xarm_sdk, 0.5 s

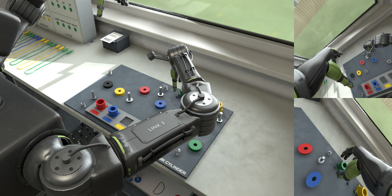R 656 -73 86, -1 0 -100, 93 36 -1, 51, tips 15 14 124, 24 80 126, 6 80 125, -10 40 66, -22 39 59. L 490 85 425, 0 0 -100, -100 0 0, 96, tips 15 12 123, 21 -106 124, 4 -106 125, -13 -107 122, -28 -104 102. Base. Camera -62 -485 709, 59 48 -65, 61 -79 -2
right.set_servo_cartesian([655.9, -73.2, 85.8, -179.3, -0.3, 111.0])
right.set_gripper_position(454)
right.move_thumb(15.1, 13.7, 124.2)
right.move_index(23.7, 80.2, 125.6)
right.move_middle(6.1, 79.7, 125.4)
right.move_ring(-10.0, 40.4, 66.1)
right.move_little(-21.6, 39.3, 59.0)
left.set_servo_cartesian([490.4, 85.0, 425.2, 179.9, 0.1, -90.0])
left.set_gripper_position(850)
left.move_thumb(15.0, 12.0, 123.1)
left.move_index(21.1, -105.6, 124.2)
left.move_middle(4.0, -106.2, 125.3)
left.move_ring(-12.6, -106.9, 121.5)
left.move_little(-28.1, -104.4, 102.2)
base.move(0.0, 0.0, 0.0)

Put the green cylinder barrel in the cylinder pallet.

right.set_servo_cartesian([687.0, -99.2, 69.2, -179.4, 0.1, 110.5])
right.set_gripper_position(455)
right.move_thumb(15.1, 13.8, 124.2)
right.move_index(23.8, 80.8, 125.7)
right.move_middle(6.1, 79.6, 125.4)
right.move_ring(-10.1, 40.1, 65.6)
right.move_little(-21.7, 39.5, 58.6)
left.set_servo_cartesian([490.4, 84.9, 425.2, 179.8, 0.0, -90.1])
base.move(0.1, -0.1, 0.0)
